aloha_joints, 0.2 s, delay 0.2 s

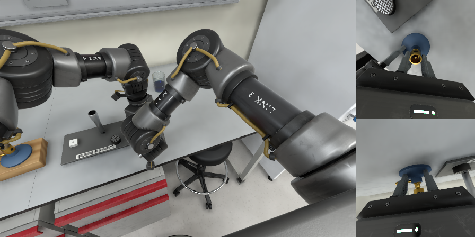R joints 98 -10 -128 105 -66 -45 -156, 548 -5 25, 71 7 -70, -9 100 0, 40. L joints 102 -9 -120 66 -65 24 34, 581 -3 74, 0 0 -100, 75 -67 0, 29. Torso joints 778. Camera 126 -21 575, 65 -18 -73, -27 -96 0
[1.787, -0.149, -2.096, 1.144, -1.137, 0.422, 0.600, 0.26, 1.709, -0.172, -2.238, 1.839, -1.158, -0.784, -2.725, 0.37, 0.778]

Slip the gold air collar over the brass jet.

[1.750, -0.154, -2.109, 1.127, -1.119, 0.398, 0.595, 0.00, 1.706, -0.171, -2.240, 1.833, -1.152, -0.780, -2.736, 0.37, 0.778]
